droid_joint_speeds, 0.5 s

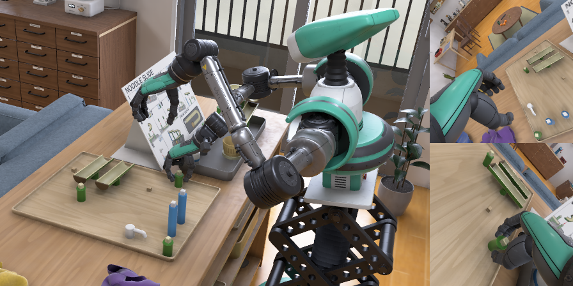R joints 85 10 -93 99 38 -81 83, 467 121 37, 0 0 -100, 98 19 0, 26, tips 15 24 124, 24 65 125, 7 65 125, -10 40 66, -21 40 59. L joints 88 84 -35 111 88 -98 25, 433 388 370, 0 -1 -100, -100 -1 0, 50, tips 15 -14 124, 21 -79 126, 4 -80 125, -12 -80 122, -27 -82 109. Torso joints 214. Base. Camera -63 1532 975, 25 -84 -47, -94 -33 9

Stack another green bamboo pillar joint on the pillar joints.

[0.16, 0.17, 0.12, 0.21, 0.20, -0.08, -0.11, 0.94, 0.002, 0.021, -0.005, -0.001, -0.011, -0.003, -0.002, -0.010, -0.005, 0.000, 0.001, -0.003, -0.001, 0.000, -0.004, 0.00, -0.01, 0.00, 0.00, -0.01, -0.01, 0.01, 0.47, 0.000, 0.000, 0.000, 0.000, 0.000, 0.000, 0.000, 0.000, 0.000, 0.000, 0.000, 0.000, 0.000, 0.000, 0.000, 0.000, 0.000, 0.000, 0.000]
